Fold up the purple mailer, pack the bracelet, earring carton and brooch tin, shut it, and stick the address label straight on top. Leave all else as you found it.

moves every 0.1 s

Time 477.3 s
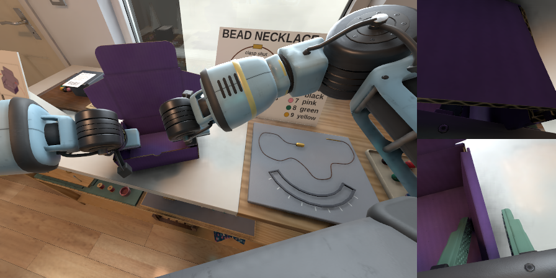C549 R489595340503582557598486515040e559522312 L434596328473583548406487469040e386532263 E487549

L501518503503501500500
L504519504504503496500
L503519503504502497500
L500518503
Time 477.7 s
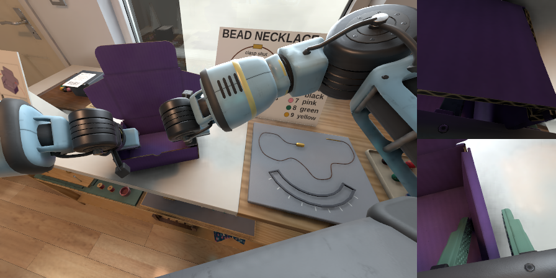C549 R489595340503582557598486515040e559522312 L436597329480585549404493472040e384532261 E487549

R500501503 L498512502503499503500
R500494503500501500500 L495503502503497506500
R500484500494500500500 L494493501501496506500
R501476495485499501503 L495483499497496504503
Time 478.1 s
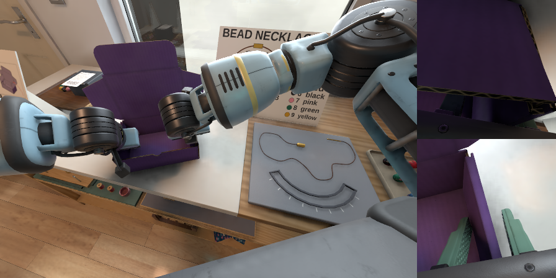C549 R489593339503583556598486515040e560520311 L435596327476584548405490471040e386531261 E487549

R502472492480498502500 L498473495490499497500
R501472490479497503500 L501467491483501490500
R501473490479497503500 L502464489478502486500
R501473491479498502500 L504463488477503485500
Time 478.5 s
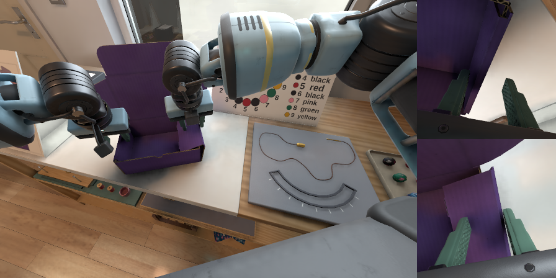C549 R490580335498596527597496522043e567517311 L435582324486595528404494473043e385525259 E487549

R501481494485498501500 L504473491483503489500
R500492497 L502488496492502494500e501493499
R500500499499500500500 Le501496500
hold
